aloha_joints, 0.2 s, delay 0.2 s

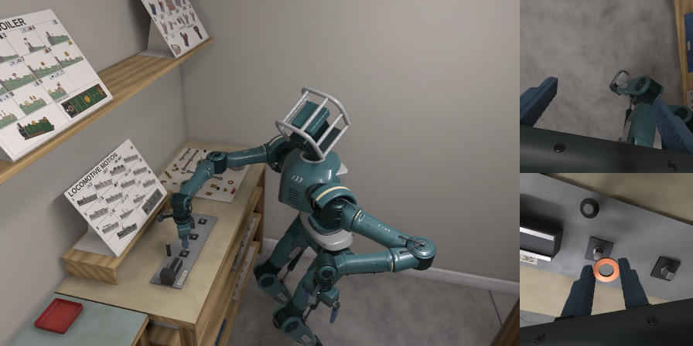R joints 89 6 -90 58 -92 90 -124, 560 -24 64, 0 -2 -100, -7 -100 2, 29. L joints 90 122 -101 141 -99 83 -135, 189 420 33, 0 0 -100, 42 -91 0, 110. Torso joints 358. Base. Camera 695 1104 1107, -31 -78 -54, -93 36 2
[1.579, 2.129, -1.766, 2.467, -1.721, 1.456, -2.360, 1.00, 1.547, 0.113, -1.570, 1.021, -1.599, 1.575, -2.168, 0.26, 0.358, 0.000, 0.000, 0.000]

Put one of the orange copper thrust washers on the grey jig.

[1.579, 2.130, -1.766, 2.466, -1.721, 1.456, -2.361, 1.00, 1.527, 0.062, -1.581, 0.935, -1.614, 1.546, -2.202, 0.15, 0.358, 0.000, 0.000, 0.000]
